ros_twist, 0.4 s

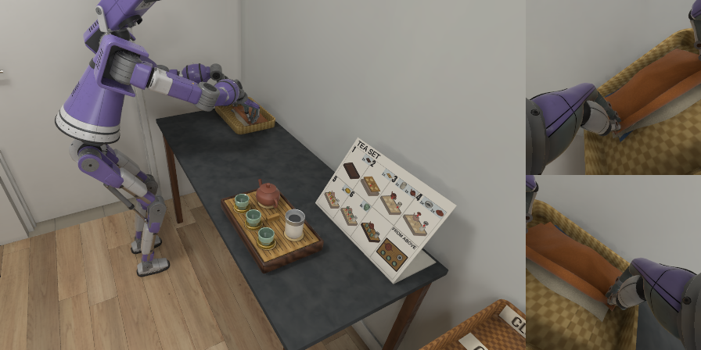R 644 -24 804, -2 0 -100, 100 1 -2, 0, tips 15 45 124, 22 52 126, 2 49 125, -13 47 121. L 642 183 806, -3 0 -100, -100 -1 3, 0, tips 16 -42 124, 22 -52 126, 3 -46 123, -12 -47 122. Base. Camera -65 -1518 1636, 38 72 -59, 89 -45 3

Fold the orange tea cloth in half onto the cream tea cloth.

right_twist: {linear: {x: -0.010, y: -0.001, z: -0.008}, angular: {x: -0.01, y: 0.15, z: -0.02}}
right_gripper: {position: 0.000}
right_thumb: {thumb_x: 0.000, thumb_y: 0.000, thumb_z: 0.000}
right_index: {index_x: 0.000, index_y: 0.000, index_z: 0.000}
right_middle: {middle_x: 0.000, middle_y: 0.000, middle_z: 0.000}
right_ring: {ring_x: 0.000, ring_y: 0.000, ring_z: 0.000}
left_twist: {linear: {x: -0.013, y: 0.000, z: -0.010}, angular: {x: 0.01, y: 0.12, z: 0.02}}
left_gripper: {position: 0.000}
left_thumb: {thumb_x: 0.000, thumb_y: 0.000, thumb_z: 0.000}
left_index: {index_x: 0.000, index_y: 0.000, index_z: 0.000}
left_middle: {middle_x: 0.000, middle_y: 0.000, middle_z: 0.000}
left_ring: {ring_x: 0.000, ring_y: 0.000, ring_z: 0.000}
cmd_vel: {linear: {x: 0.000, y: 0.000}, angular: {z: 0.000}}
